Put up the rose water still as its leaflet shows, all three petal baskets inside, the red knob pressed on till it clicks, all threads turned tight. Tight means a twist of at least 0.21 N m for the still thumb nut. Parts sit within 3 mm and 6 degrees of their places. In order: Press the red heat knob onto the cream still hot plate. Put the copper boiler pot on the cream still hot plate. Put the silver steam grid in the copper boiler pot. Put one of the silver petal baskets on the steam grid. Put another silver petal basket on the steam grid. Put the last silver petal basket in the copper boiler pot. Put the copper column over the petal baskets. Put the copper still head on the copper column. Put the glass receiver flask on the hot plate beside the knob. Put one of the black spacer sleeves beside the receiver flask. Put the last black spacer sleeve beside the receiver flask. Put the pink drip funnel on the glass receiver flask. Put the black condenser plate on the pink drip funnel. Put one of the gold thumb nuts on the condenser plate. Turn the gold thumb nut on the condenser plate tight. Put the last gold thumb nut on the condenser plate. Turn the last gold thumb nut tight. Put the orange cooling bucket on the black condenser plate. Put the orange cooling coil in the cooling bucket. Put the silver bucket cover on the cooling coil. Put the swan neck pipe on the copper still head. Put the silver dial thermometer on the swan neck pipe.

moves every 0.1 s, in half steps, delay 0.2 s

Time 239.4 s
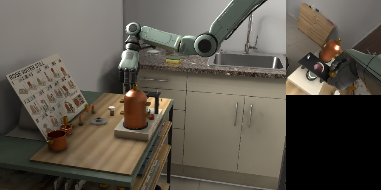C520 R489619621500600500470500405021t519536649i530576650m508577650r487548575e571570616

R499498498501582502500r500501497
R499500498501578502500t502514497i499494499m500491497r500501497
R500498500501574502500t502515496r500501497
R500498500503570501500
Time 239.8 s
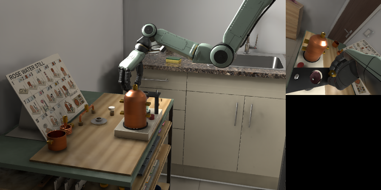C520 R489619621501600500424500435020t519536648i531576649m507576650r487549572e587579609

R499500498503566501500t501512497i499495499m500493498r500501498
R499500498500564500500t501509498i499497499m500494498r500502499
R500498500500564500500t501508498m500495498
R498500501502564499500t501506498i500498499m500496498
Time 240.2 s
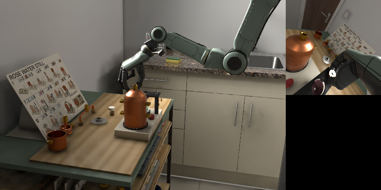C520 R489619621500600500400500490020t519536649i531575650m508576650r487550569e597583602

R498500501503562501500i500498499
R500500500503562501500
R500498500500564500500t501510498m500495499
R498498501500566500500t502514497i499495499m500493498
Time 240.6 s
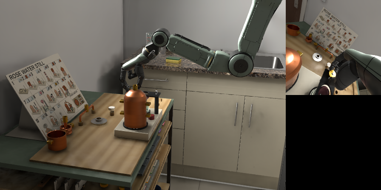C520 R489619621500600499405500532021t519535649i531575650m508576650r487552568e600584597

R498498501502568499500t502515496i499494498m500492497
R500500500501570497500
R498500501499574498500t502512497i499496499m500494498
R498498501500578500500t502511497
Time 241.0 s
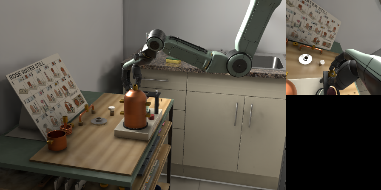C520 R489619621499600500437500578020t519536649i531575649m508575650r487552568e595583594

R498498501500576500500t501508498i499497499m500496498
R499498503499560498500t500503499i500499499m500499499
R499498503499542498500t500501500i500500499m500500499
R500498500499522498500t501500500i500501500m500501500
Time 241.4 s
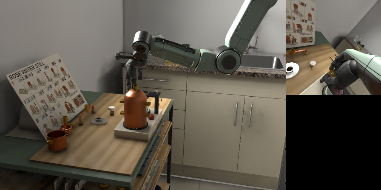C520 R489619621499600500490500599020t519536649i531575649m508575650r487552568e582578592

Rt501500500i500502500m500501500
Rm500501500
Rt501498500i500504500m500503500
Rt501495500i500506501m500507500r500499503
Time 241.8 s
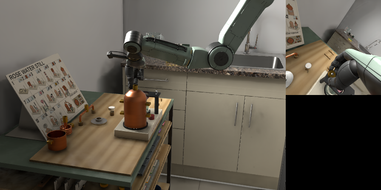C520 R489619621500600500510500600023t518534649i531576649m508576650r487552568e576575592

Rt501494500i500506501r500498507
Rt500497500i500503501r500497508
R501500502500498500500r500498508
R500500500500486500500
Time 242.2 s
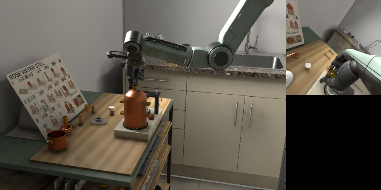C520 R489619621500600500509500600031t519531649i531581650m508581650r487551569e576575592

R500500500500468500500r500500503
R502502499500446500500
R502500499500428500500r500500501
R503500501500424500500
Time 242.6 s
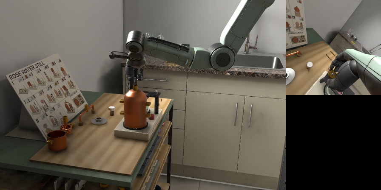C520 R489619621500600500497500600035t519529649i531583650m508583650r487548579e579577592

R501500502499424503500
R500500500499428503500
R500500500501432502500
R500500500500434500500
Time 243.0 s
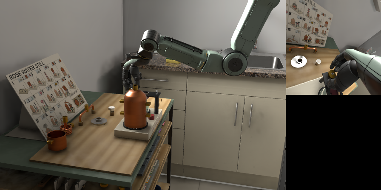C520 R489619621501600500445500583035t519529649i531583650m508583650r487548579e593582594

R500500500498434501500
R500500500499436503500
R501500502499438503500
R500500500498438501500
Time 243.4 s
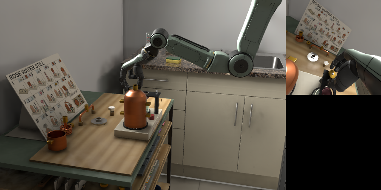C520 R489619621501600500411501545035t519529649i531583650m508583650r487548579e599584597

R500500500497436499500
R498500501500436500500
R499500503500434500500
R501500502497432499500
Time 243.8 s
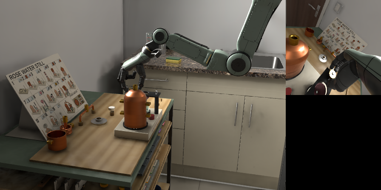C520 R489619621500600500400500498035t519529649i531583650m508583650r487548579e598584601

R500500500497428499500
R500500500499424498500
R500500500499422498500
R500498500499418498500t500504500i499496500m500497500
